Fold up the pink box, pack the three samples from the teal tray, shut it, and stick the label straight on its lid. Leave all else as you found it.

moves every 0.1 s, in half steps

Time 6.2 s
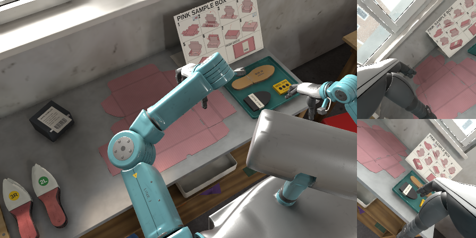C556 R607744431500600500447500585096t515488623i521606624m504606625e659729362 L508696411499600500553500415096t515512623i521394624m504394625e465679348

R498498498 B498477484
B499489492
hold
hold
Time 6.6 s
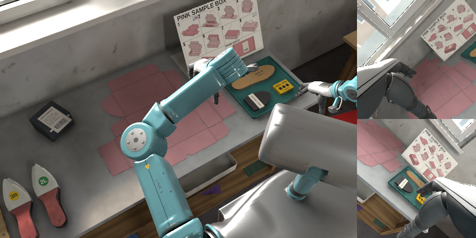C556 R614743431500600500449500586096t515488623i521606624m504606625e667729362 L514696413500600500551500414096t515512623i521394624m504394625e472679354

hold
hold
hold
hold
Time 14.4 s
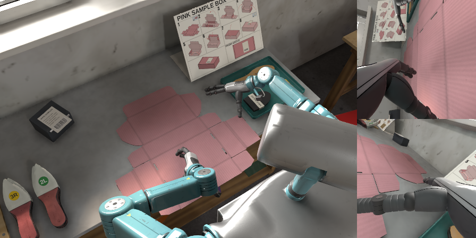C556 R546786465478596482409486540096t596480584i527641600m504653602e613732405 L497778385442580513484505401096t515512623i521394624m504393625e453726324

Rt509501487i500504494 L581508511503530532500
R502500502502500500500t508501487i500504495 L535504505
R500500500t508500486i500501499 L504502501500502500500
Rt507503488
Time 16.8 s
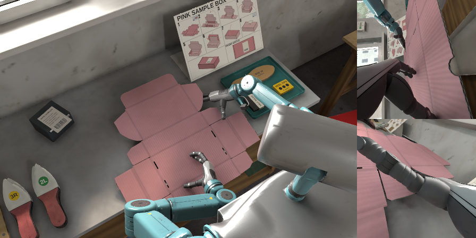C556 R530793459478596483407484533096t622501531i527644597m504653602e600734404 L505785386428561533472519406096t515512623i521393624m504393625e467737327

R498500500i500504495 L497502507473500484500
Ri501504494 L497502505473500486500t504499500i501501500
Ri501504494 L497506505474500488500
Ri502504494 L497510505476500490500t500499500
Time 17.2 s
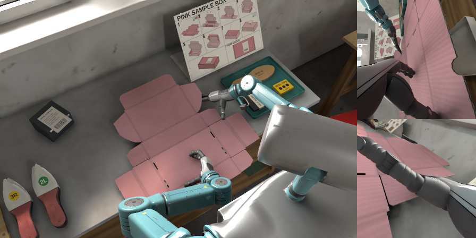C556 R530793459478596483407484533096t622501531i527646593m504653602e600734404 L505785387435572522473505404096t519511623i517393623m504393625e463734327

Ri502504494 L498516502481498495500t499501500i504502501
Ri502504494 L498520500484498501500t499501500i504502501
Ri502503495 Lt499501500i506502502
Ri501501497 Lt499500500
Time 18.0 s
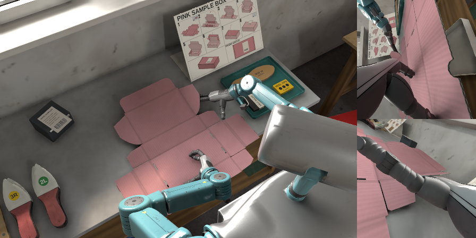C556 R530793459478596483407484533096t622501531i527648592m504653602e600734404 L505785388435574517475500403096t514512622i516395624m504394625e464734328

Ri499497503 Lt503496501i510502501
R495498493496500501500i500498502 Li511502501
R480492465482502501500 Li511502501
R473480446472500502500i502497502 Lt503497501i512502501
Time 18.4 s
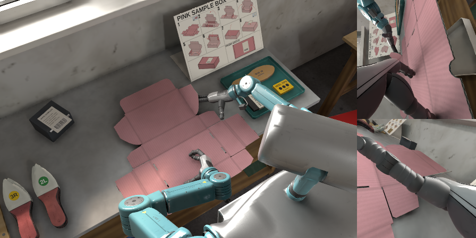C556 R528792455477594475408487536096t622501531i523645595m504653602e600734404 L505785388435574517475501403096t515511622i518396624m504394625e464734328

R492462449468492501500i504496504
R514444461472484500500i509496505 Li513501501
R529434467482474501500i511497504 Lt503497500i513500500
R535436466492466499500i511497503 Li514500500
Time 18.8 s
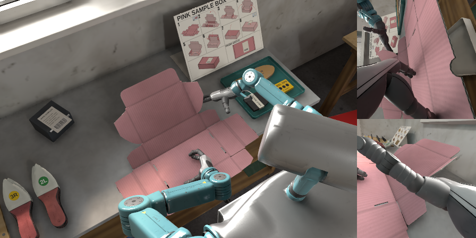C556 R532780446480588457404492527096t622501531i525641600m504653602e604733405 L505785388435574518475501403096t515510622i519395624m504394625e464734328

R533446466496462499500i512500499
R531460465500460498500i512503496 Li514501500
R529476463501460496500i510504495 Lt503499501i515501500
R526492459503460491500i506505493
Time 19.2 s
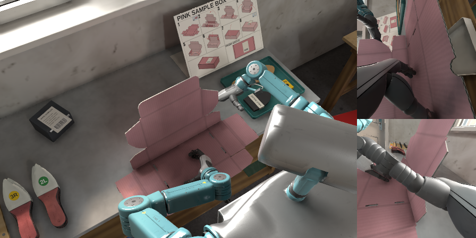C556 R538773440491588454400494506096t622501531i532644596m504653602e607730407 L505785388435574518475502403096t516509622i520395624m504394625e463734328

R529512451502464488500i499503495e514498502
R533530440504472485500i493505494e531512491
R537540429505484481500i489505493 Li514501500
R535540430505494483500i489504493 Lt502499500
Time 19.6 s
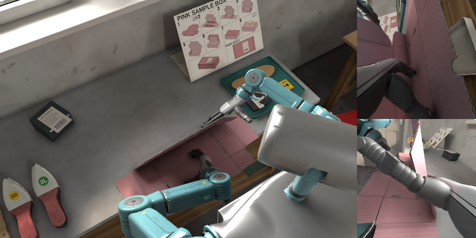C556 R546778426510590457401505488096t622501531i524651587m504654601e614733405 L504785388435574518475502403096t516509623i521395624m504394625e464734328

R523538454504498489500i491502496
R513536480501498494500i498499501m502498503 L501522496488504502500i514502500
R505534491i505498504m504495507 Li514504500
R505532491i508495508m505495508
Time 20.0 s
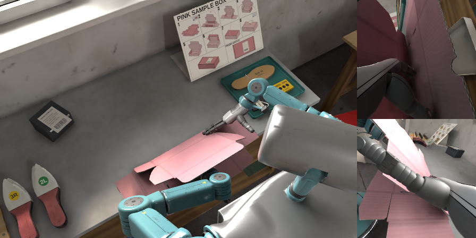C556 R548783422510590458401506489096t622501531i521651586m505660593e619736401 L504785388435574518475502403096t516509623i521394624m504394625e464734328

R505526491i511489514m505492511 Li513506501
Ri511489514m503489514 Li513508502
Ri510489514m501489514 Li513510503
Ri510488513m497491512 Li512512503
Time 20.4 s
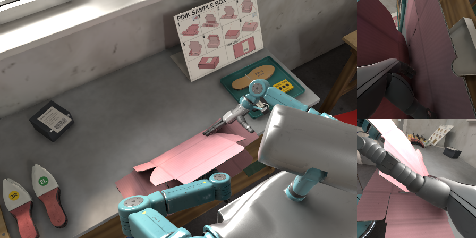C556 R548783423507590458400504491096t622501531i526648591m508657597e620737400 L505785388435574519475502403096t516509623i521396624m504394625e463734328

Ri510488513m494494508 Li512513503
Ri510488513m490496505 Lt501499500i511514503
Ri510488513m487497503 Li511515503
Ri509488513m487499500
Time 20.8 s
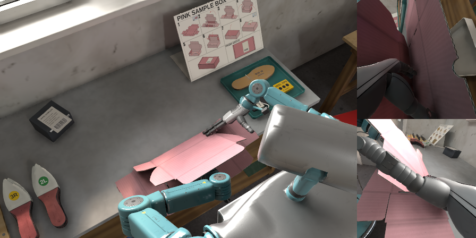C556 R548784423507590457400504492096t622501531i528648591m499657597e620737400 L505784388436574519475503403096t516509622i521397625m504394625e463734328

Ri509488513m493501498
Ri508488513m501503495 Lt501499500
Ri508488513m512504495
Ri507489513m513504495
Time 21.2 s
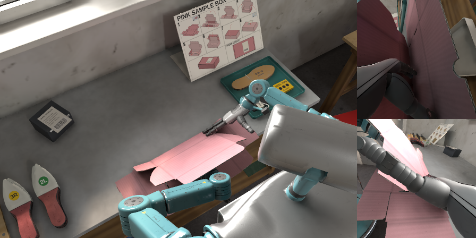C556 R548784423508590457400505492096t622501531i529649589m501660594e620737400 L505784388436574519475503403096t516508622i521398625m504394625e463734328

Ri506489513m513504494 Lt500499500
Ri505489513m508499500
Ri504489513m500496506
Ri503489514m495493510 Lt499503501i510514503
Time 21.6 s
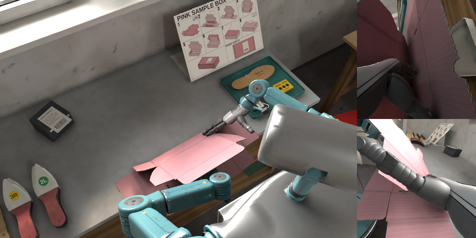C556 R548784423508590457400505492096t622501531i528650588m510660593e620737400 L505784388436574519475503403096t516507622i521398625m504394625e463734328

Ri503489513m490489514 Lt499504501
Rm487488514 Lt499504500
Ri504489513m487488514
Ri506489513m489487513
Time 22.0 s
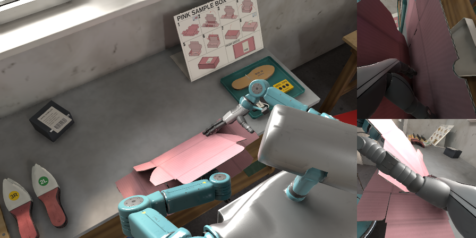C556 R548783422508590457401504491096t622501531i526648590m499657597e620737400 L505784388436574519475503403096t515512623i521398625m504394625e463734328

Ri507488513m496487513
R501502506498492490500i508488513m503488514
R488476528497492494500i509488513m510488513
R485470547498498500500i508488512m513488512
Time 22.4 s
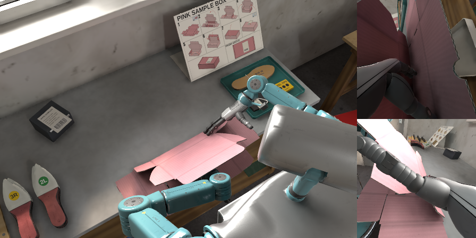C556 R547781425508590456401504490096t622501531i531642598m500649607e617735402 L505784388436574520474503403096t515512623i521398625m504394625e463734328

R493490556497512507500i502491509m513496503
R511514553497524507500i495502499m503506494
R532528548499532504500i493507493m496509491
R543532540507528503500i494508492m493508493
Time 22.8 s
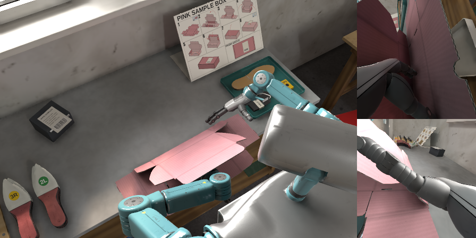C556 R550783436496589455400499507096t622501531i529639601m508650605e617734403 L505784388436574519474503403096t515512623i521398625m504394625e463734328

R540526532516516501500i497505494m495504496
R531518527526502500500m498502498
R522514525532494499500m499501498
R521510519532488499500m500505494 Li509513502
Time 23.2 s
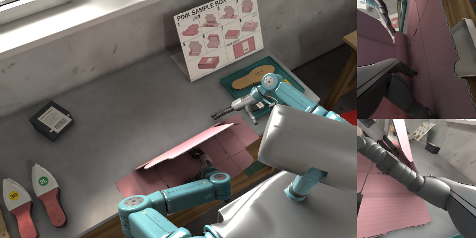C556 R556786442495596473400497508096t622501531i527643597m504652605e624735401 L505784388436574519474503403096t515512623i521398625m504394625e463734328

R526504508526488498500
R527494481513488494500i499501500
R527482443498488490500m500501499 Li509514503
R503474420488490490500m500499501 Li509513503
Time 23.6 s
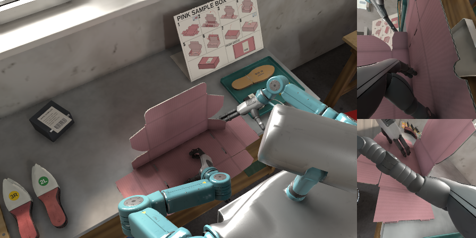C556 R562784435502598479400502499096t622501531i525644596m504656599e632734398 L505784388436574520474503403096t515512623i521399625m504394625e463734328

R467474418486490488500i502499501
R431484436488492486500i504503496m500499501
R406494466492494485500i506504494m500498502
R417502489496496488500i503503496m501498502
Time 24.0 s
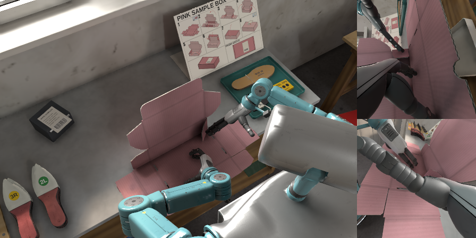C556 R547781424513595473401511494096t622501531i529646593m504653602e625736400 L505784388436574519474503403096t515512623i521398625m504394625e463734328

R455502499i499500500m501498502
Rm500499500
Ri498499501m500500499
Ri499498502m499502498
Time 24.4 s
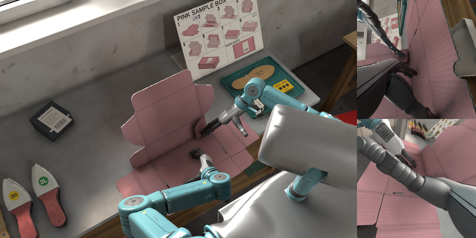C556 R544781424514595473401513494096t622501531i528646594m505652603e619736401 L505784388436574519474503403096t515512623i521398625m504394625e463734328

Ri499498502m498504496
Ri499498502m497502499
Rm496502498
hold
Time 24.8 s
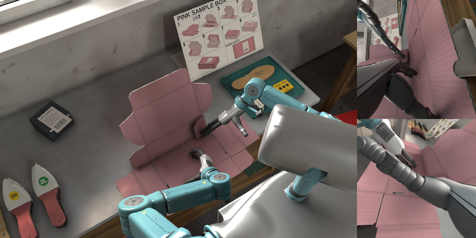C556 R544781424514595473401513493096t622501531i527643597m503654601e619736401 L505784388436574519474503403096t515512623i521398625m504394625e463734328

R498502502m498500500
R496504503m500499501
Rm502500499
Rm504502497
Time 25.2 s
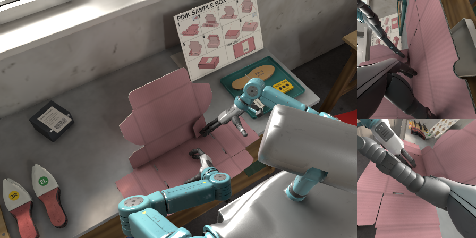C556 R544781424514595473401512494096t622501531i527643597m504654601e619736401 L505784388436574520474503403096t515512623i521398625m504394625e463734328

Rm505501497
Rm504500499
Rm502498503
Rm498497505
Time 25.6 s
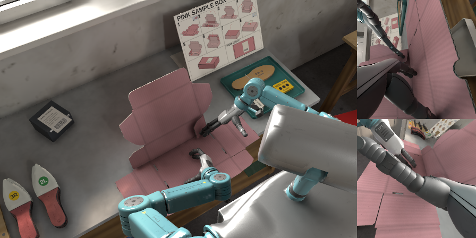C556 R544781424514595473401513494096t622501531i527643597m508654600e619736401 L505784388436574520474503403096t515512623i521398625m504394625e463734328

Rm494495507 Li508512502
R500502502m490495506
Rm489497503
Rm492501498
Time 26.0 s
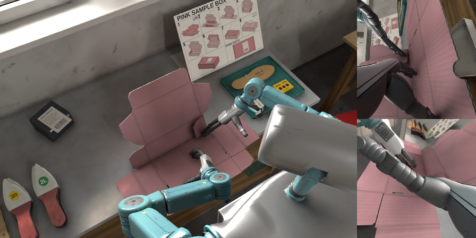C556 R544781424514595473401512493096t622501531i527643597m500650607e619736401 L505784388436574519474503403096t515512623i521398625m504394625e463734328

Rm497505494 Li508513503
Rm505505494
Rm512505494
Rm513505494
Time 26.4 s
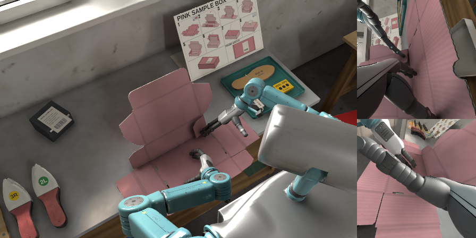C556 R544781424514595473401513494096t622501531i527643597m505654601e619736401 L505784388436574519474503403096t515512623i521398625m504394625e463734328

Rm513504493 Li509513502
hold
Rm499502497
Rm489497504 Li509513503
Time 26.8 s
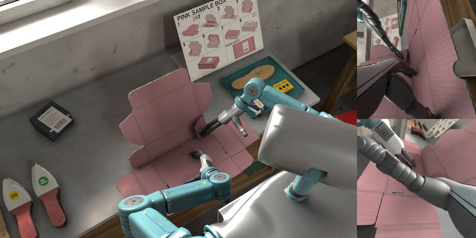C556 R544781424514595473401513494096t622501531i527643597m513658595e619736401 L505784388436574520474503403096t515512623i521398625m504394625e463734328

Rm487492510 Li509514503
Rm487489513 Li509513503
Rm488491509
Rm490494506
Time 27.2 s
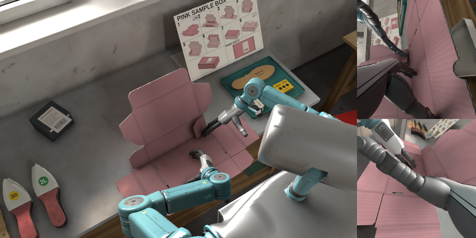C556 R544781424514595473401512493096t622501531i527643597m498647608e619736401 L505784388436574519474503403096t515512623i521398625m504394625e463734328

Rm497500500
Rm506506495
Rm513512487
Rm513512486
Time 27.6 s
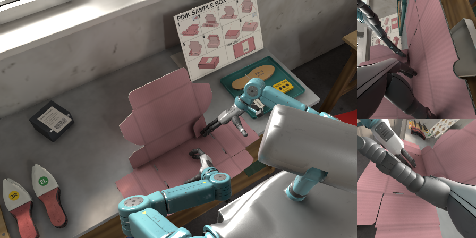C556 R544781424514595473401513494096t622501531i527643597m504654601e619736401 L505784388436574519474503403096t515512623i521398625m504394625e463734328

Rm513507489
Rm509504493
R516496510500500502500m502504494
R552488524501500508500m491505493
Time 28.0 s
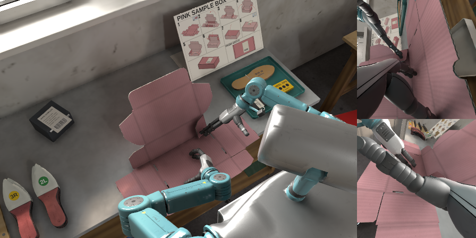C556 R545781425513595473401512494096t622501531i527643597m515659594e620736401 L505784388436574520474503403096t515512623i521398625m504394625e463734328

R581488524505500515500m487504495
R583502503513500520500m487497504
R575514476522500523500m495494509 L492512491482502501500e495488509
R570518454526500522500m501492511e621478432 L486488490473504498500
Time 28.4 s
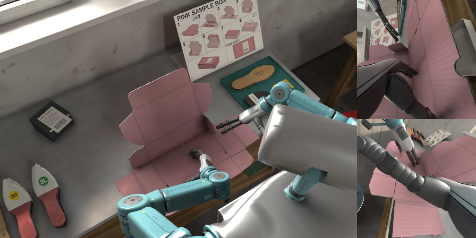C556 R563781424498599485400497494096t622501531i527643597m501658596e640734394 L505784388436575518473500404096t515512623i523398625m504394625e463733328

R565516439526502522500m504494508 L482472491462504492500
R557514426522502521500 L481474497451502484500
R545516416515504520500 L487478506448498478500i502505500
R531516404507508517500 L492482511449492474500i500498499
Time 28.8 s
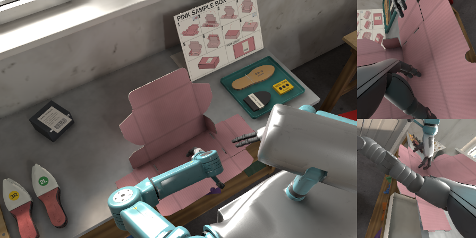C556 R572784411484599499401484495096t622501531i527643597m504653602e662726378 L502779387445583496471476407095t515512623i530411628m504394625e458726330

R521516393501512516500 L496484515453488469500i495487498
R519516390498512514500e545476424 L498486514456484467500i494486498
R511520391498510514500e531492418 L498488514460480466500i494488497
R493528396499506516500e512514421 L496490513460476468500i495494498
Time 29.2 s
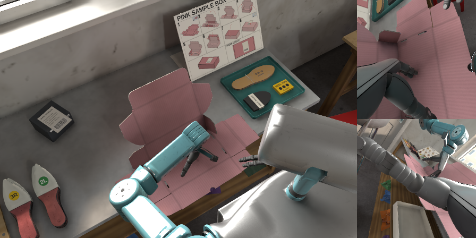C556 R575788386472596501404472503096t622501531i527643597m504653602e672720362 L502776389471586459473452417096t515512623i524397625m504394625e460723335

R478538402499504516500 L496490513462474468500
R471544407500502514500 L494490513464472467500
R465556423500502510500 L494498511473476472500
R457574448 L495510505486488486500
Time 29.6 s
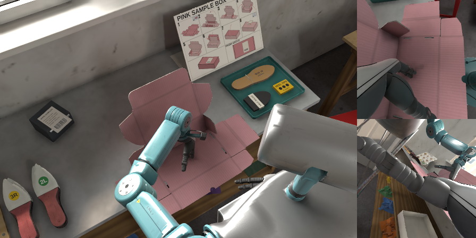C556 R568798369463593502407463505096t622501531i527643597m504653602e669728349 L502774391497578437476439425096t515512623i521394624m504394625e464722338

R445570485 L494522501
R430540529 L496524501500500500500
R435494547 L495524497
R461446537499498496500 L495522495m499495500
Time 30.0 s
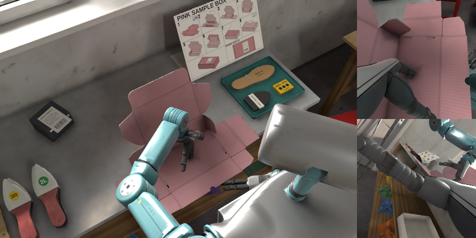C556 R556803373464593502407463504096t622501531i527643597m506651604e657742346 L502776392499579439475440424096t515512623i521395624m505400625e465723338

R482418527499500492500m498502498e487512484 Lm499492500
R480412538498502490500m495505494e479518497 Lm499490500
R470424555500502488500m494509489e461530524 Lm498489499
R461442571499502484500m492509488 Lm498487499
